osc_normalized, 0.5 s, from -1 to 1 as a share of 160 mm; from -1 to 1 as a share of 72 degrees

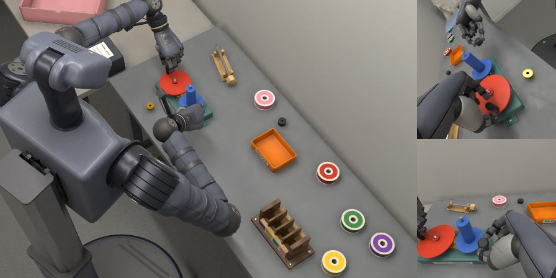R 477 14 119, 37 56 -74, 83 -55 0, 8, tips 15 31 124, 16 64 125, 7 45 62, -10 43 56, -22 42 51. L 588 190 99, 0 0 -100, 32 95 0, 15, tips 15 -26 125, 16 -68 125, 6 -44 74, -10 -40 66, -21 -39 60. Base. Camera -386 -749 1732, 43 33 -84, 62 -79 0

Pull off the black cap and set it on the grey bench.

[-0.318, -0.170, -0.480, 0.000, 0.000, 0.000, 1.00, -0.004, -0.010, 0.006, -0.003, 0.008, 0.003, 0.000, 0.000, 0.000, 0.000, 0.000, 0.000, 0.000, 0.000, 0.000, -0.001, 0.000, -0.016, 0.000, 0.000, 0.000, 0.95, 0.001, -0.037, -0.003, 0.002, 0.041, 0.001, 0.000, 0.000, 0.000, 0.000, 0.000, 0.000, 0.000, 0.000, 0.000, 0.000, 0.000, 0.000]
